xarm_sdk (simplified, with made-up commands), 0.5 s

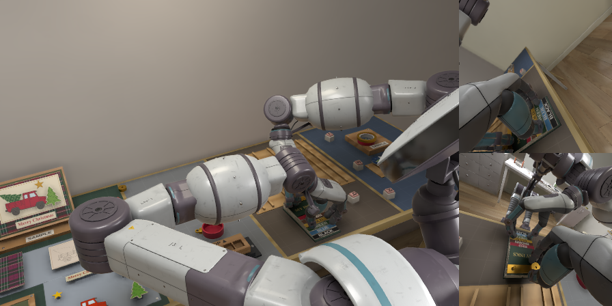R 680 -18 47, -1 0 -100, -93 36 1, 16, tips 22 37 153, 34 71 155, 9 75 155. L 572 -54 32, 24 1 -97, -7 100 -1, 37, tips 21 -30 152, 33 -88 154, 9 -88 155. Base. Camera -238 490 819, 81 -29 -51, -37 -93 -5
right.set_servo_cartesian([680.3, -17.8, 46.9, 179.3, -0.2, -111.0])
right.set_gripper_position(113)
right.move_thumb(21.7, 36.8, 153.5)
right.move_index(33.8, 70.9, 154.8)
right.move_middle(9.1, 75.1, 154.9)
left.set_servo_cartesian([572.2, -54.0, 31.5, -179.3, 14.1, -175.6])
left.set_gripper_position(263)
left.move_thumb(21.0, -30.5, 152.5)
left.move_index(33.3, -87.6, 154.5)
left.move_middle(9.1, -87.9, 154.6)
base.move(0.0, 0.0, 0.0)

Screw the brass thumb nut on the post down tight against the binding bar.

right.set_servo_cartesian([682.3, -17.8, 43.8, 179.4, -0.1, -143.7])
right.set_gripper_position(0)
right.move_thumb(24.6, 63.0, 144.7)
right.move_index(31.1, 59.3, 150.7)
right.move_middle(7.8, 61.2, 148.4)
left.set_servo_cartesian([574.2, -51.9, 23.0, -180.3, 14.0, -175.6])
left.set_gripper_position(276)
left.move_thumb(21.3, -29.3, 153.6)
left.move_index(33.8, -87.7, 154.3)
left.move_middle(9.1, -88.0, 154.7)
